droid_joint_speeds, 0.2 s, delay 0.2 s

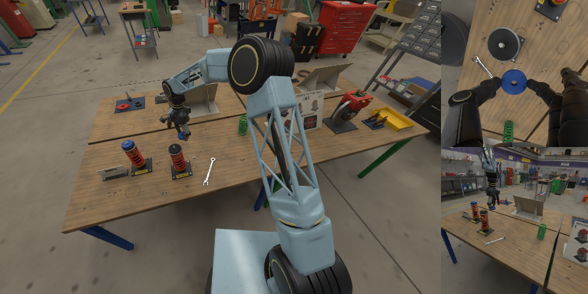R joints -19 44 26 84 -17 57 7, 668 458 273, -4 5 -100, 76 65 0, 50, tips 0 -38 176, 30 100 175, 0 35 178, -30 99 175. Torso joints 568. Camera 17 208 935, 65 3 -76, 5 -100 0

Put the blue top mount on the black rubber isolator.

[0.00, -0.03, 0.09, 0.02, -0.01, 0.07, -0.20, 0.77, 0.000, 0.000, 0.000, 0.000, 0.000, 0.000, 0.000, 0.000, 0.000, 0.000, 0.000, 0.000, 0.000]
